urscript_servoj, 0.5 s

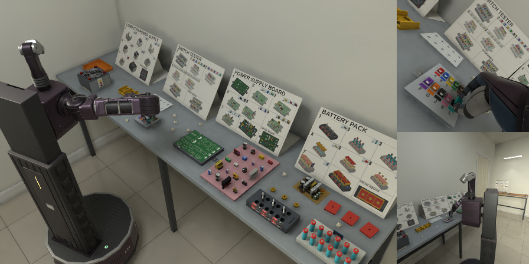R joints 99 70 -127 136 32 -72 102, 409 -254 47, 0 0 -100, 94 -34 0, 5, tips 13 26 105, 13 50 105, 5 36 60, -8 34 53, -17 34 48. Torso joints 595. Base. Camera -810 -1262 1210, 67 39 -64, 46 -89 -6
servoj([1.7297, 1.2163, -2.2104, 2.3658, 0.5566, -1.2567, 1.7830])
rq_move(240)
set_thumb([0.013, 0.026, 0.105])
set_index([0.013, 0.050, 0.105])
set_middle([0.005, 0.036, 0.060])
set_ring([-0.008, 0.034, 0.053])
set_little([-0.017, 0.034, 0.048])
set_torso([0.595])
set_base([0.000, 0.000, 0.0000])

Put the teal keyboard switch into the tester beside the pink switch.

servoj([1.7075, 1.2123, -2.2149, 2.3484, 0.5342, -1.2345, 1.7849])
rq_move(255)
set_thumb([0.013, 0.029, 0.104])
set_index([0.013, 0.048, 0.105])
set_middle([0.005, 0.036, 0.059])
set_little([-0.017, 0.033, 0.049])
set_base([0.000, 0.000, 0.0003])
